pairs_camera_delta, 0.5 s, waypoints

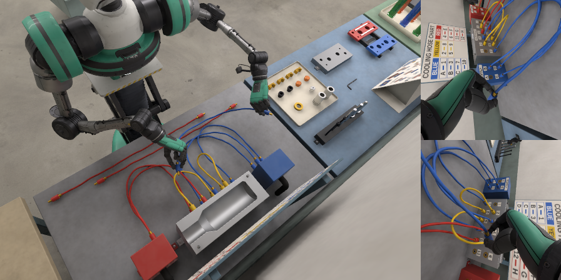R -121 95 951, 5 93 37, 97 -13 20, 5, tips 15 32 124, 16 59 125, 6 45 63, -10 43 56, -22 41 51. L 230 -124 1096, 51 64 57, 47 -76 44, 5, tips 15 -32 124, 16 -59 126, 7 -45 63, -10 -43 56, -22 -42 51. Base. Camera 1068, 10 -45 -89

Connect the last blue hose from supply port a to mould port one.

R: position x=+120 y=-9 z=+33 rotation rx=+2.2 ry=-6.2 rz=-13.3 grip=-5 thumb thumb_x=+1 thumb_y=+17 thumb_z=-6 index index_x=+3 index_y=-17 index_z=-7 middle middle_x=+0 middle_y=-1 middle_z=+0 ring ring_x=+0 ring_y=-1 ring_z=+0 little little_x=+1 little_y=+0 little_z=+1 | L: position x=-18 y=+75 z=-28 rotation rx=-1.8 ry=+6.7 rz=+13.1 grip=-5 thumb thumb_x=+2 thumb_y=-16 thumb_z=-5 index index_x=+3 index_y=+18 index_z=-7 ring ring_x=+0 ring_y=+0 ring_z=+0 little little_x=+0 little_y=+0 little_z=+0 | base forward=+0 left=+0 turn_left=+0.0
